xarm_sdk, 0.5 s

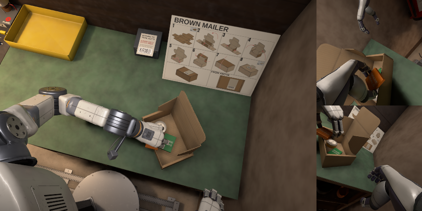R 478 -150 1003, 14 10 -98, 81 57 17, 60, tips 15 9 124, 21 84 125, 4 84 125, -13 85 122, -28 87 109. L 422 128 1002, 18 16 -97, -66 75 0, 46, tips 15 -16 125, 24 -78 126, 6 -75 125, -10 -42 56, -22 -42 51. Base. Camera 357 -27 1871, 15 29 -94, 90 -43 1
right.set_servo_cartesian([477.6, -149.7, 1002.6, 170.0, -0.1, 125.2])
right.set_gripper_position(532)
right.move_thumb(14.6, 9.2, 124.3)
right.move_index(21.0, 84.5, 125.2)
right.move_middle(3.8, 84.1, 125.4)
right.move_ring(-12.7, 84.5, 121.7)
right.move_little(-27.5, 87.1, 109.3)
left.set_servo_cartesian([422.3, 128.5, 1002.2, -179.9, 13.9, -138.5])
left.set_gripper_position(405)
left.move_thumb(15.0, -15.8, 124.7)
left.move_index(23.5, -77.9, 125.6)
left.move_middle(6.1, -75.2, 125.5)
left.move_ring(-10.5, -42.0, 55.9)
left.move_little(-22.0, -41.8, 50.8)
base.move(0.0, 0.0, 0.0)

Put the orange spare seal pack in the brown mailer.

right.set_servo_cartesian([477.7, -149.4, 1002.5, 169.9, -0.2, 125.2])
right.set_gripper_position(533)
right.move_thumb(14.6, 9.3, 124.3)
right.move_index(21.3, 84.6, 125.5)
right.move_middle(3.4, 84.7, 124.9)
right.move_ring(-12.7, 84.5, 121.1)
left.set_servo_cartesian([470.7, 106.2, 961.6, -179.8, 13.8, -138.5])
left.set_gripper_position(272)
left.move_thumb(15.0, -27.8, 122.7)
left.move_index(22.7, -72.3, 124.8)
left.move_middle(6.1, -68.4, 123.8)
left.move_ring(-10.5, -43.0, 55.9)
left.move_little(-21.6, -41.8, 50.8)
